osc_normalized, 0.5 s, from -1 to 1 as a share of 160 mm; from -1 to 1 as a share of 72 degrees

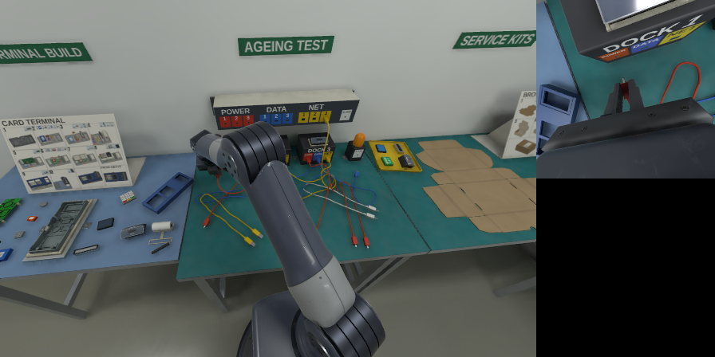R 638 293 47, 35 0 -94, 0 -100 1, 13. Base. Head -6 47. Camera 21 146 654, 68 -7 -73, -10 -99 0

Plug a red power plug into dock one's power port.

[0.076, 0.001, -0.002, -0.002, -0.013, -0.007, 1.00, 0.000, 0.000, 0.000, 0.000, 0.000]
